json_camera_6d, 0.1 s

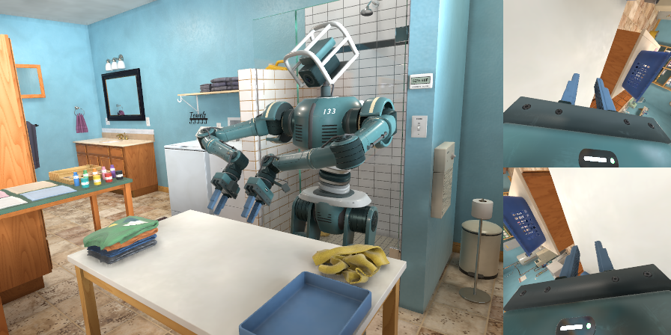R -132 145 1204, -40 82 -41, 47 56 68, 30. L -12 161 1114, -39 82 -41, -47 -56 -68, 30. Base. Camera 1382, -5 -98 -20
{"right": {"position": [-0.132, 0.145, 1.204], "rotation": [-0.789, -0.078, 0.609, 0.470, 0.562, 0.681], "gripper": 0.030}, "left": {"position": [-0.012, 0.161, 1.114], "rotation": [0.789, 0.076, -0.609, -0.472, -0.560, -0.681], "gripper": 0.030}, "base": [0.000, 0.000, 0.000]}

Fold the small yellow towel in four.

{"right": {"position": [-0.131, 0.145, 1.204], "rotation": [-0.789, -0.078, 0.609, 0.470, 0.562, 0.681], "gripper": 0.030}, "left": {"position": [-0.011, 0.160, 1.114], "rotation": [0.789, 0.076, -0.609, -0.472, -0.561, -0.681], "gripper": 0.030}, "base": [-0.001, 0.011, 0.000]}
